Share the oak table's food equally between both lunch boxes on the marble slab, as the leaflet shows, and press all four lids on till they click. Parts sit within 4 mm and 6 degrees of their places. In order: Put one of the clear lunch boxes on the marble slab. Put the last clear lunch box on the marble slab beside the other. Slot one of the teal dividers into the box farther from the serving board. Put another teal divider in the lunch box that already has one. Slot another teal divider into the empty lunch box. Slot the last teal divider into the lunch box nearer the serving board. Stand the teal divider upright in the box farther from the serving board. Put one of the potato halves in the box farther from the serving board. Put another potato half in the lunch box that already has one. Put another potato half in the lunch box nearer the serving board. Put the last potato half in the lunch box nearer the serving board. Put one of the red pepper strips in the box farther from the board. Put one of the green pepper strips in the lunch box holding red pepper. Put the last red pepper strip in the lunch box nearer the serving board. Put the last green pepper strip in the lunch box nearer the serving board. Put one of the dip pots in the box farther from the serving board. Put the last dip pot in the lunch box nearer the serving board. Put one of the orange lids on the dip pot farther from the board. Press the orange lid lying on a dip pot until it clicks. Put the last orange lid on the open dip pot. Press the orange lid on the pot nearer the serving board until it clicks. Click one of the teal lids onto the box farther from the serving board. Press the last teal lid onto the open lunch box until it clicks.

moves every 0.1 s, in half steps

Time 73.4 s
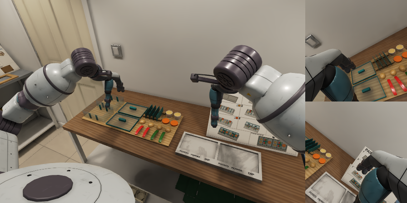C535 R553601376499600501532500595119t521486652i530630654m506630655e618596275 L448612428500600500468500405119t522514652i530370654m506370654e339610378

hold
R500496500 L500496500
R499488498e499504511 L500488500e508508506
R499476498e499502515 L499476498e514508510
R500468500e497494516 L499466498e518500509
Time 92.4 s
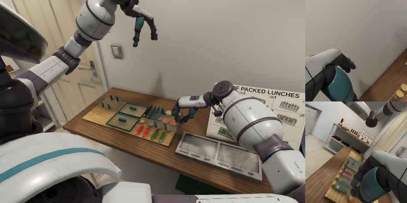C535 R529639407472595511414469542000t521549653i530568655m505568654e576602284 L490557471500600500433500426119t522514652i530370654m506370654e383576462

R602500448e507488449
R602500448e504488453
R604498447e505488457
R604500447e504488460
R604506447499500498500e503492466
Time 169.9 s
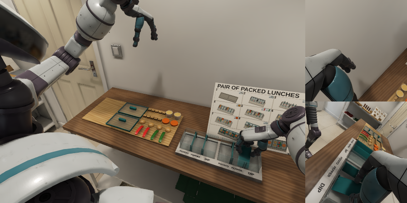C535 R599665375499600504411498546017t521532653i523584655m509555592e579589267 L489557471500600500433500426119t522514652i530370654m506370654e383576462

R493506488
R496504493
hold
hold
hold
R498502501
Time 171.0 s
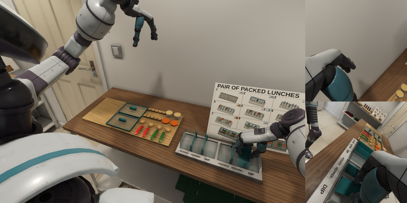C535 R598665374500600505411497546013t521534653i523582655m509555592e579590264 L489557471500600500433500426119t522514652i530370654m506370654e383576462

Ri500499500
Rt500504500
Rt500504500i500501499
Rt500505500
Rt500505500
Rt500505500i500501500
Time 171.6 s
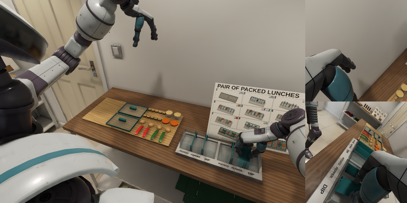C535 R598665374500600505411498546010t522538654i523583655m509555592e579590264 L489557471500600500433500426119t522514652i530370654m506370654e383576462

Rt500506499
Rt500506499
Rt500506499
hold
Rt499502500
Rt499503499i500496499
Rt500506498i501493499m500500496
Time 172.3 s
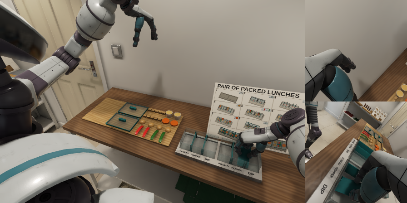C535 R598665374500600505411498546007t522541654i523584655m509555592e579590264 L489557471500600500433500426119t522514652i530370654m506370654e383576462

hold
Rt500507498
Rm500500496
Rm500500496
Rm500500496
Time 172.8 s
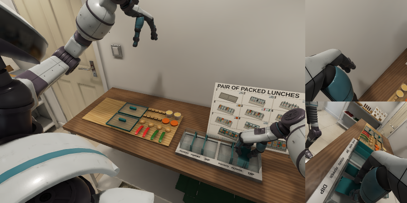C535 R598665374500600505411498546007t522541653i523584655m509555586e579590264 L489557471500600500433500426119t522514652i530370654m506370654e383576462

Rm500500496
R499500498503500498500
R498498497508500498500m500500496
R497494495510500497500t500506498m500500496
R497492495508500498500t500503499i500496499m500500498
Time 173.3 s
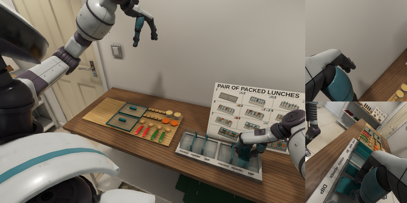C535 R597664374502600510411497546007t522541653i523584655m509555580e579590261 L490557471500600500433500426119t522514652i530370654m506370654e383576462

R499490498i500497499m500500502
R502490499502500499500m500500504
R501490502m500500504
R500492500
R500494500
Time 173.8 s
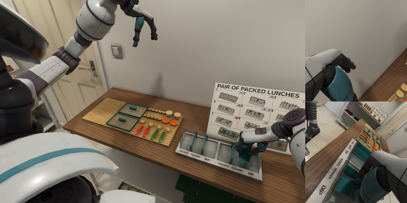C535 R597662374503599511411497546008t521541653i523584655m509555584e579589259 L490557471500600500433500426119t522514652i530370654m506370654e383576462

R500496500
hold
hold
R500482500
R500464500
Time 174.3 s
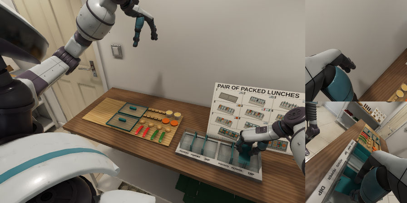C535 R598659374503599511411497546008t521541653i523584655m509555584e579588259 L490557471500600500433500426119t522514652i530370654m506370654e383576462

R501452502e503478498
R501454502e503476498
R501454502
R498456504
R483460510
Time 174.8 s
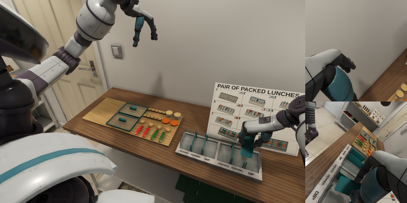C535 R597647375503599511411497546008t521541653i523584655m509555584e579584258 L490557471500600500433500426119t522514652i530370654m506370654e383576462

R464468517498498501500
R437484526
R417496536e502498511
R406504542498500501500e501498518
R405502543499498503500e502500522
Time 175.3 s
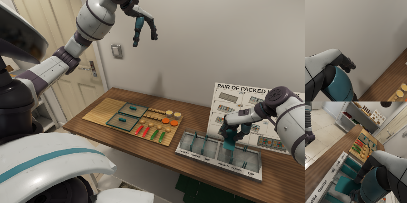C535 R578644383502600509411498545008t521541653i523584655m509555584e580582260 L489557471500600500433500426119t522514652i530370654m506370654e383576462

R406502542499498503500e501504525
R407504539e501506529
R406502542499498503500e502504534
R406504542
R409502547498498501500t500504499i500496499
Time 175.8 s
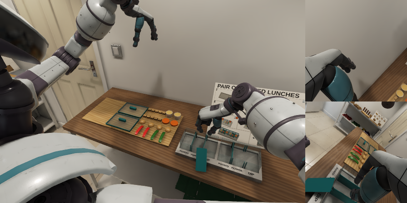C535 R553645394501600508410497544004t522544652i523581654m509555584e580583269 L490557471500600500433500426119t522514652i530370654m506370654e383576462

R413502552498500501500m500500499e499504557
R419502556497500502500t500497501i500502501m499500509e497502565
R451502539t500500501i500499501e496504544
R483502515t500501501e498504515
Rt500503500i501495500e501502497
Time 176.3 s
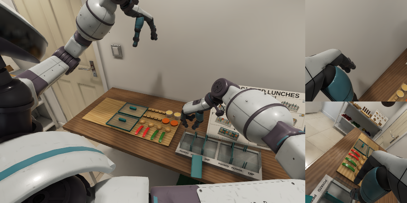C535 R540646403501600506410498544002t522545653i523580655m508555593e579584282 L489558471500600500433500426119t522514652i530370654m506370654e383576462

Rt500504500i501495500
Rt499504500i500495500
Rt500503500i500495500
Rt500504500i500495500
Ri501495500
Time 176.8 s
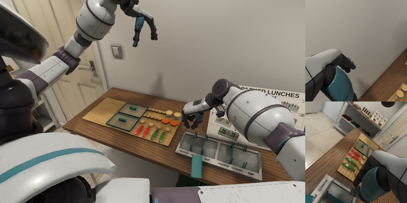C535 R540646403501600506410498544000t522550653i524572655m508555593e580584281 L489557471500600500433500426119t522514652i530370654m506370654e383576462

Ri501495500
Rt500497500i500498500
R502502476502496499500t500492500i500503500
R501506443502490496500t500489500i499507500
R502512415503486493500t500487500i499511500
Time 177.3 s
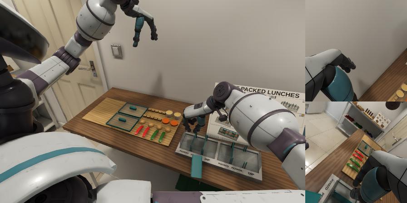C535 R540647396502600508408499540001t522543653i524574655m508555593e580585276 L490558471500600500433500426119t522514652i530370654m506370654e383576462

R504514397503484493500t500488500i498512500e500494411
R505524395503484493500t500488500i498512500e496494407
R504536402504484495500t500488500i498511500e493500414
R502550422502488496500t500488500i499511500
R501564443499490498500t500490500i499509500
